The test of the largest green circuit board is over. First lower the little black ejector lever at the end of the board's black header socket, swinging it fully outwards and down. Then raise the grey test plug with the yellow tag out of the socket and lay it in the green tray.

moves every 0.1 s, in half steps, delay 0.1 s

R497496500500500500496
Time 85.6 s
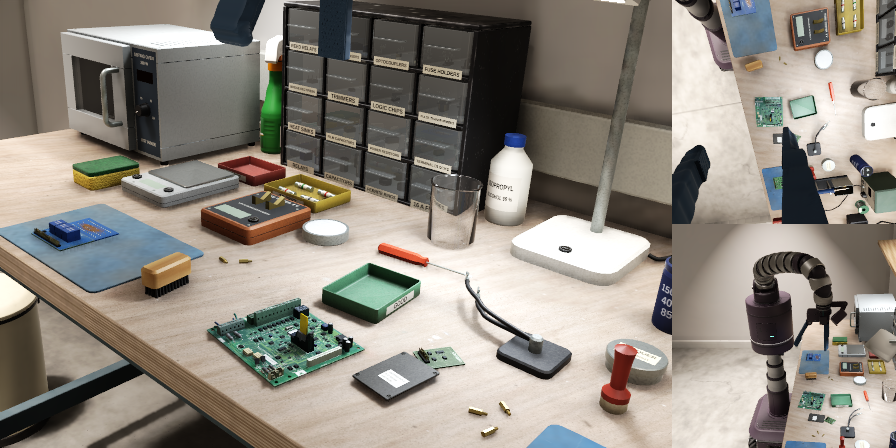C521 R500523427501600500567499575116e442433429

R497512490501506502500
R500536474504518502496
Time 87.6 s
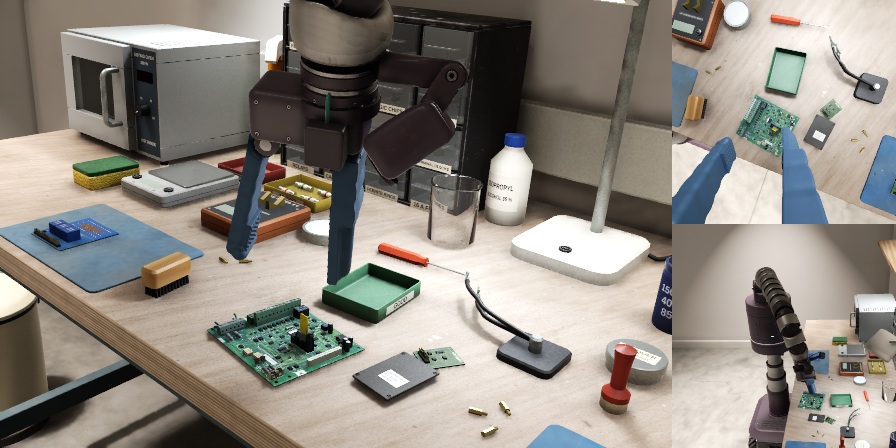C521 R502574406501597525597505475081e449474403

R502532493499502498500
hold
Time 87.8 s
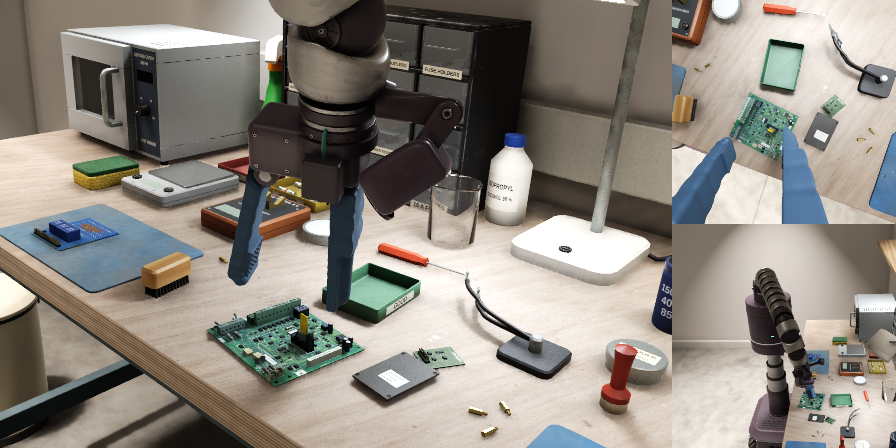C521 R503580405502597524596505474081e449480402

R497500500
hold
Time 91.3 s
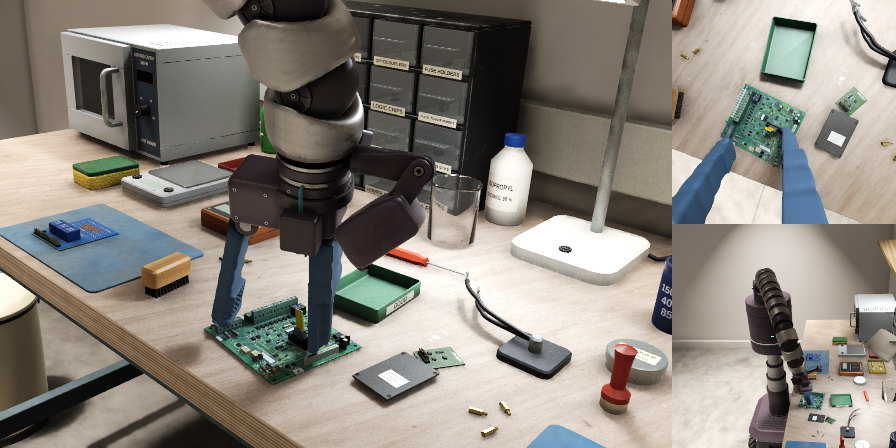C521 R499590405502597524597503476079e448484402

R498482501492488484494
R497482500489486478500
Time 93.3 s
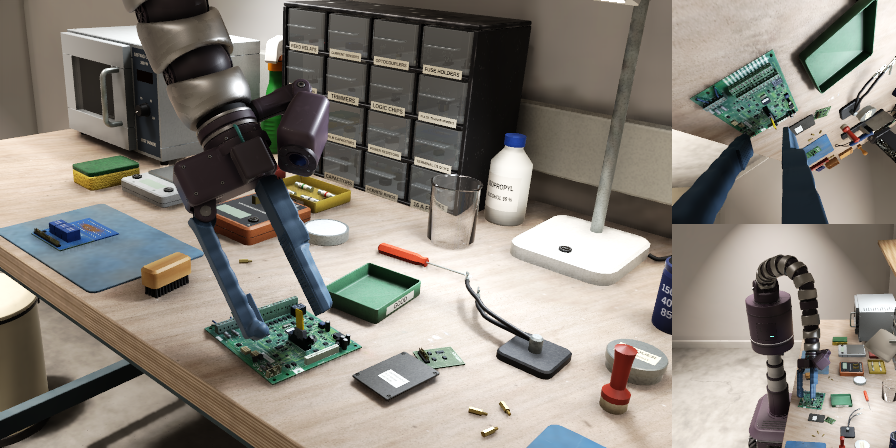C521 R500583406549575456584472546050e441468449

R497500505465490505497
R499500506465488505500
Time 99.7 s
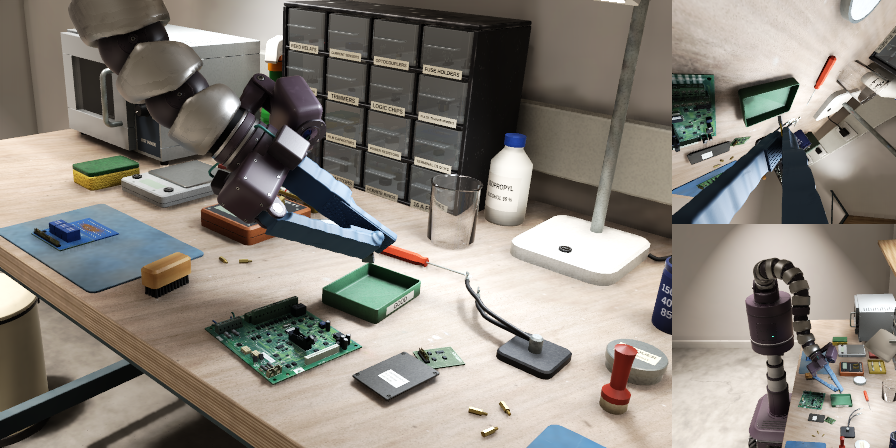C521 R519577436582558503525459588000e434477445

R508514506
R516532513
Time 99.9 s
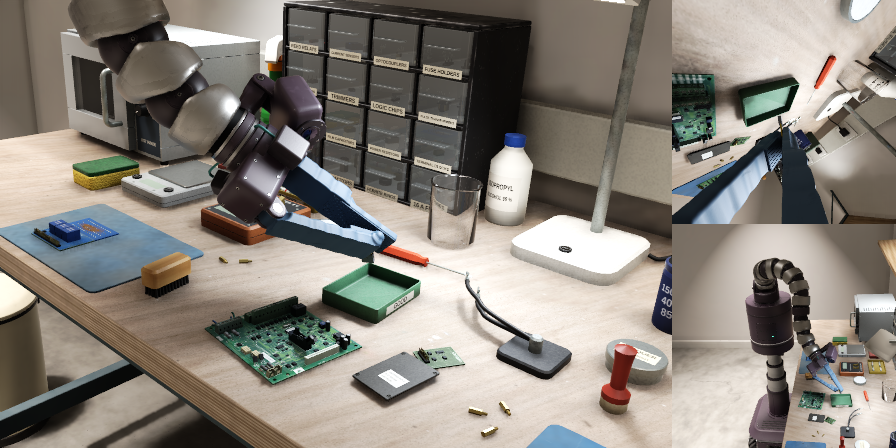C521 R519577436582558503525459588000e434477445

R513536513
R509530508
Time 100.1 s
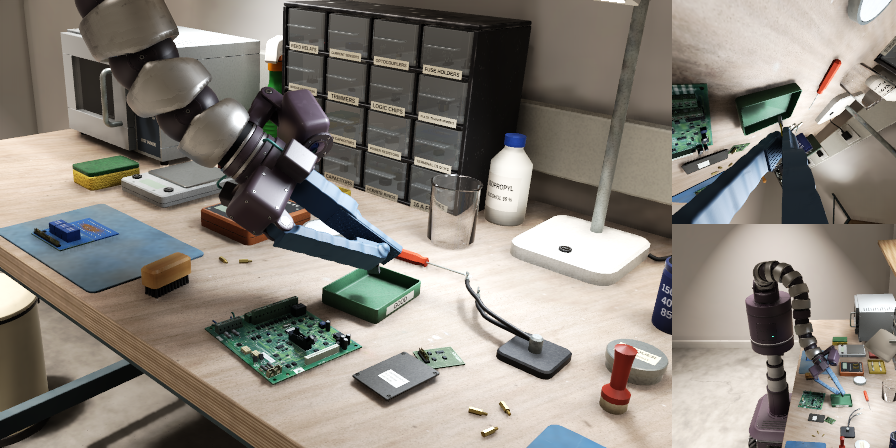C521 R521582438582558503526460588000e435481443

R503522503
R498514501
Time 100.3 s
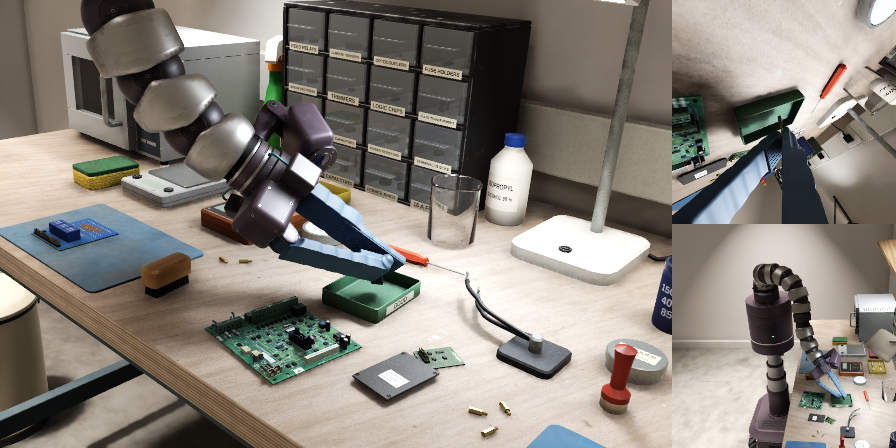C521 R522586438582558503525459588000e436485442

R497506500
R497500500
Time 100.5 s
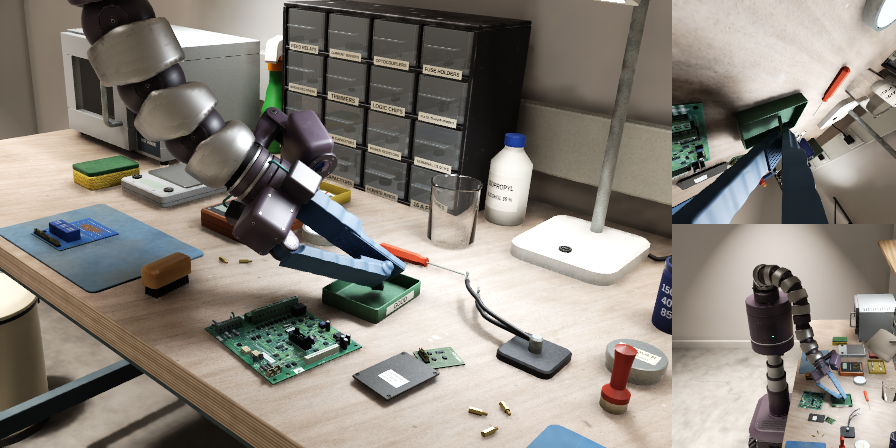C521 R522588438582557503525459588000e437487441

hold
hold
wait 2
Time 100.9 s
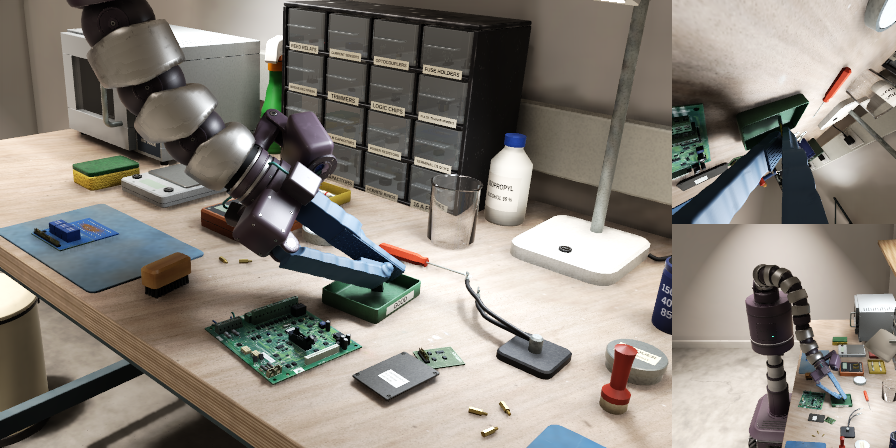C521 R522588438582558503525459588000e437487440

R498494501
hold
hold
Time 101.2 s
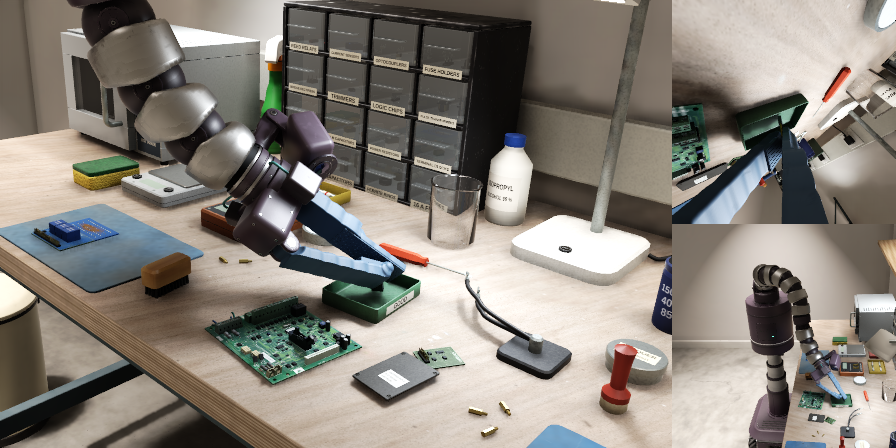C521 R522588439582558503525459588000e437487441

hold
R497496500500500500510
R497496500500500500507
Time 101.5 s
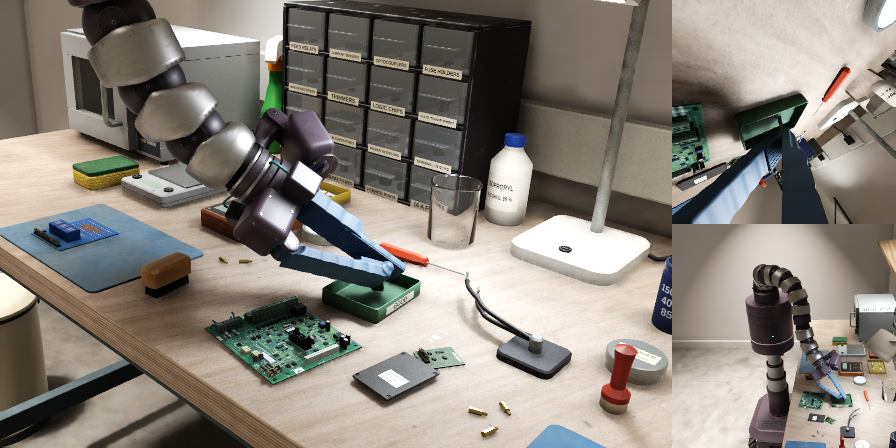C521 R522588439582558503525459588004e437487441

hold
hold
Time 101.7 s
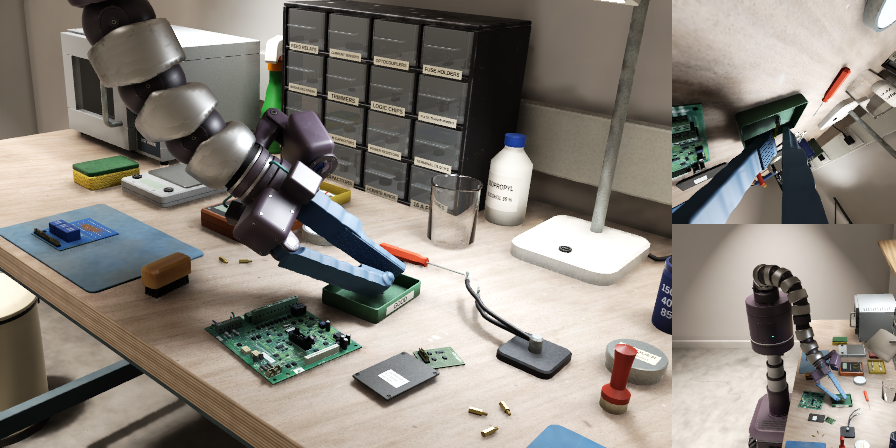C521 R522588439582558503525459588013e437487441

R496488501
R493476501
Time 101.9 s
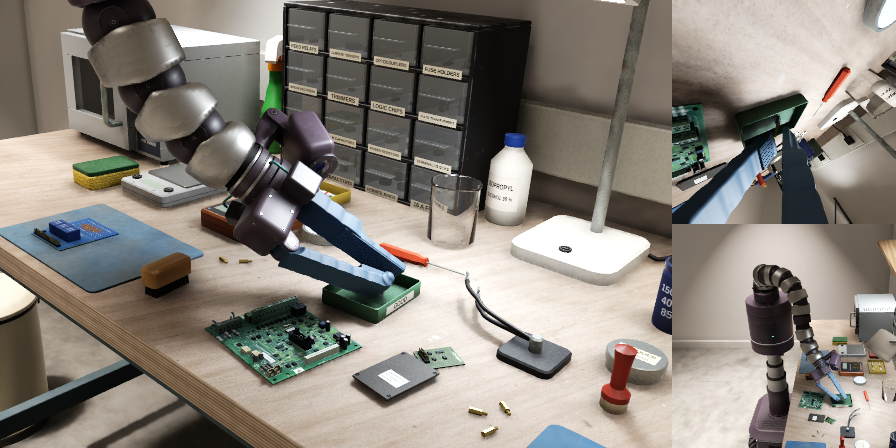C521 R522587439582558503525459588013e437487441

R489460499500500500507
R482446497
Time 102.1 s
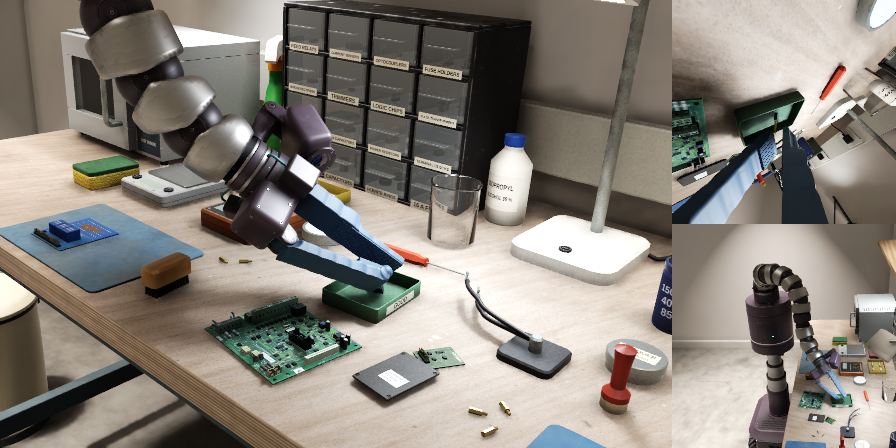C521 R521585439582558503525459588013e436485442

R472436497499500498540
R462432498499500498540
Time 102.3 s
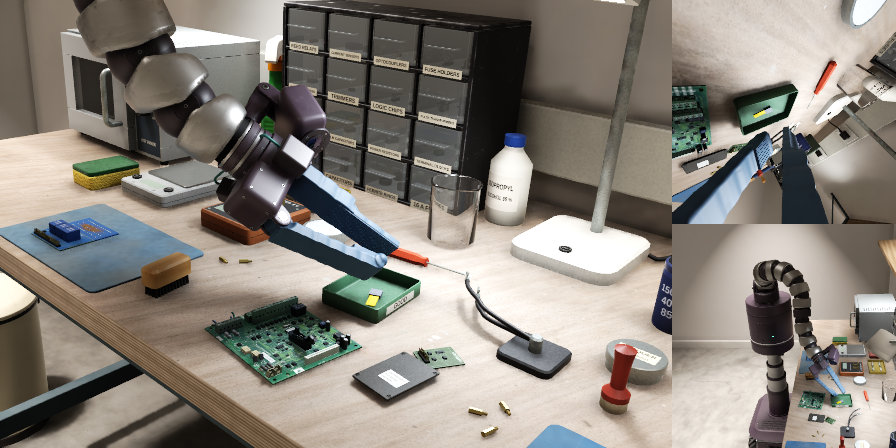C521 R519579438582557504525459588023e434480445

R457434499500502500540
R459440498500502500540
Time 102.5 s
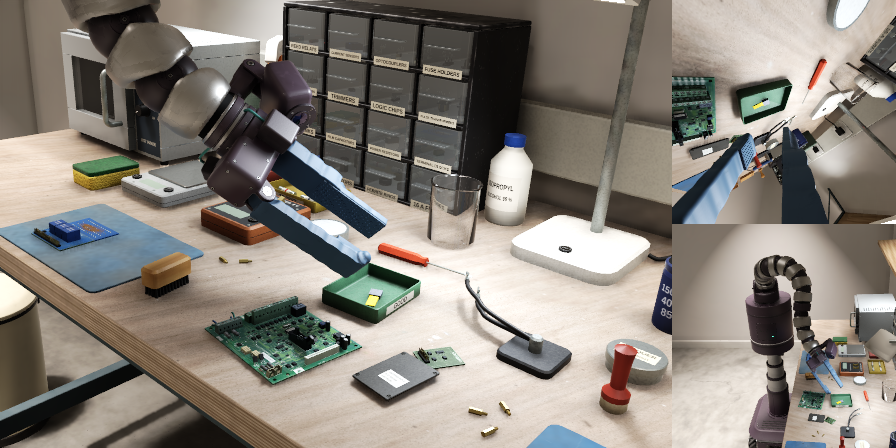C521 R514572438582557504525459588059e432474450

R470460499500502500524
R486482499
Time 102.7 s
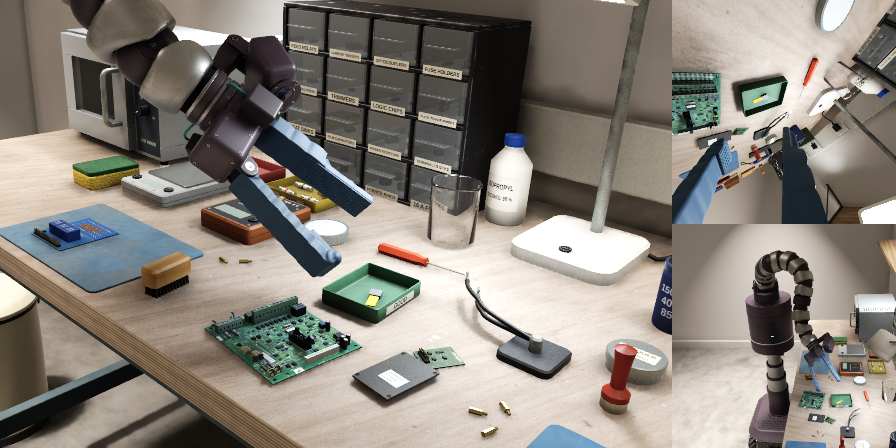C521 R510565438582558503526459588093e428468456

hold
hold
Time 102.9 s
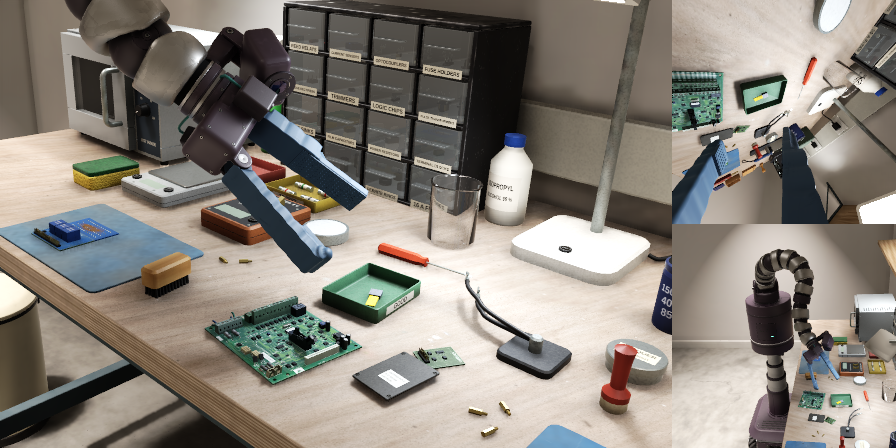C521 R510565438582558503526459587093e428467457

R497496500
hold
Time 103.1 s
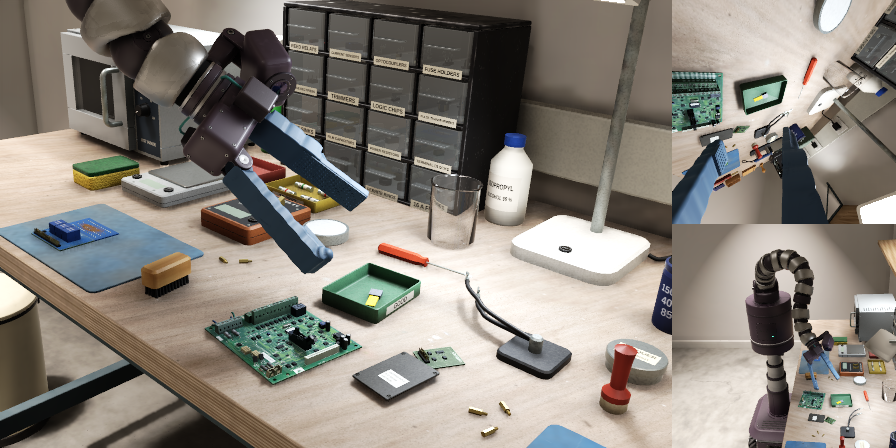C521 R510565438582558503526459587093e428467457

hold
hold
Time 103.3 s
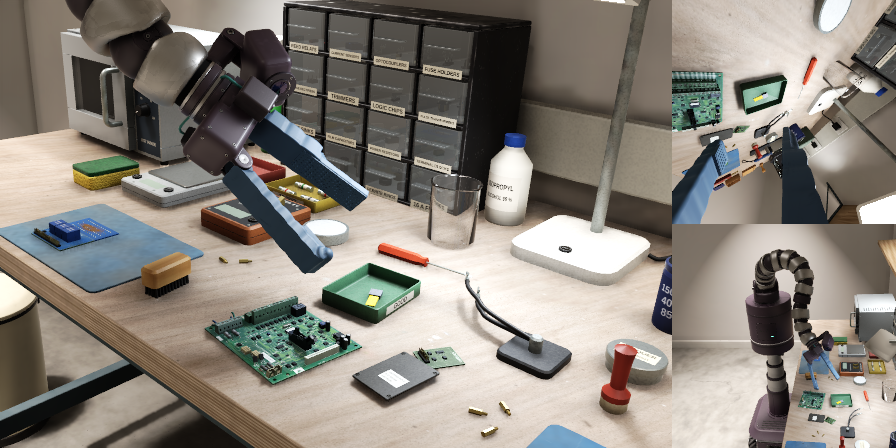C521 R510565438582558503526459587093e428467457

hold
hold
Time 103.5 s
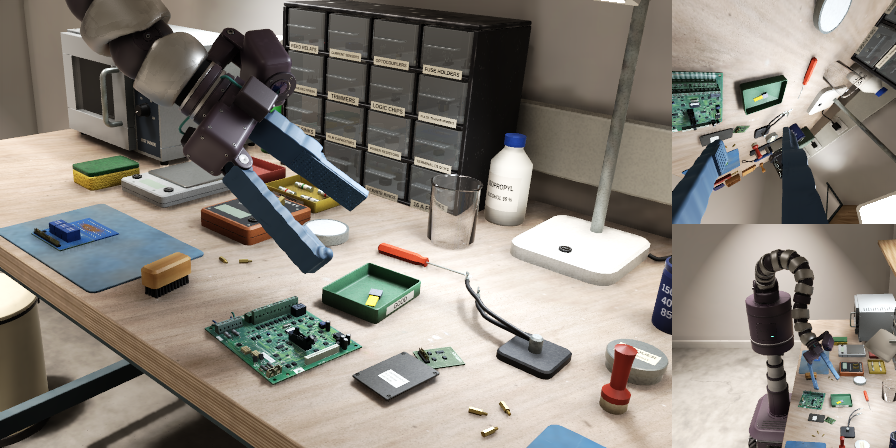C521 R510565438582558503526459587093e428467457

R497496500
hold
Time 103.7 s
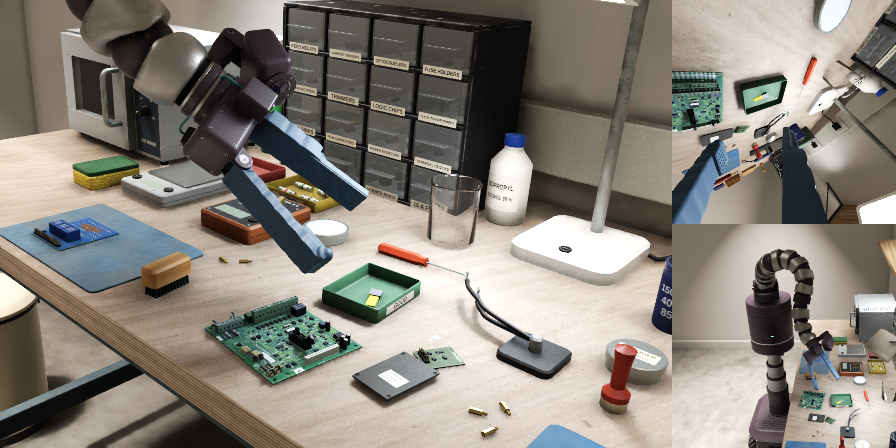C521 R510565438582558503526459587093e428467457

done
